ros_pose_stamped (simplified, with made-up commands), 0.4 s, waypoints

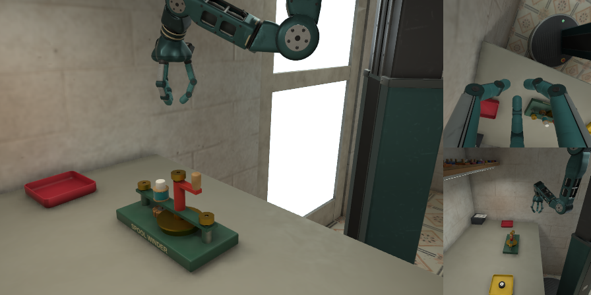R 408 -31 199, 0 0 -100, -73 69 0, 29, tips 0 -23 152, 19 11 153, -20 11 152. Base. Camera 117 784 340, 19 -93 -31, -98 -20 0
pose: {position: {x: 0.4084, y: -0.0306, z: 0.1994}, orientation: {x: 0.395, y: -0.919, z: 0.000, w: 0.001}}
gripper: {position: 0.0288}
thumb: {thumb_x: 0.0000, thumb_y: -0.0230, thumb_z: 0.1523}
index: {index_x: 0.0194, index_y: 0.0112, index_z: 0.1526}
middle: {middle_x: -0.0197, middle_y: 0.0114, middle_z: 0.1523}
base: {forward: 0.0000, left: 0.0000, turn_left: 0.000}

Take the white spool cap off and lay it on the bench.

thumb: {thumb_x: 0.0000, thumb_y: -0.0232, thumb_z: 0.1527}
index: {index_x: 0.0197, index_y: 0.0112, index_z: 0.1524}
middle: {middle_x: -0.0198, middle_y: 0.0112, middle_z: 0.1520}
base: {forward: 0.0000, left: 0.0000, turn_left: 0.028}
